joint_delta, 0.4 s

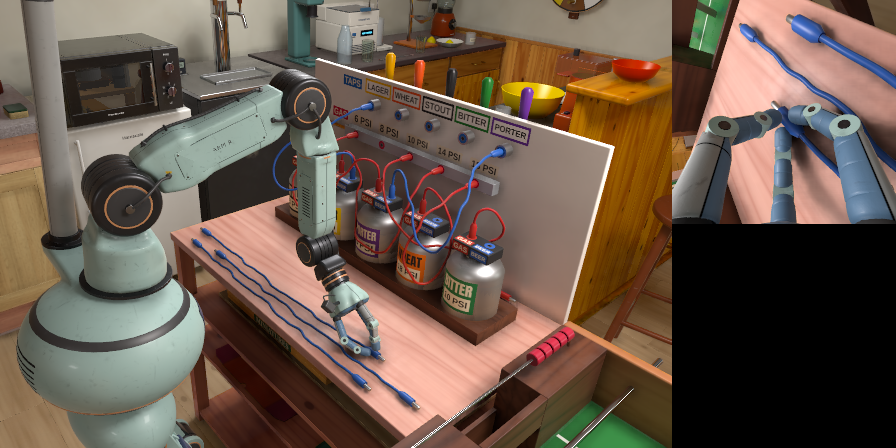R joints 9 59 115 -99 50 -1, 384 -257 22, 2 -77 -64, -1 64 -77, 11, tips 0 -11 145, 14 6 146, -13 6 146. Torso joints 311. Base. Camera -305 -945 844, 57 67 -47, 78 -63 3

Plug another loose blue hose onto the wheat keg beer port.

R500504497498500502499t500498501i496502501m503501502 B500500500
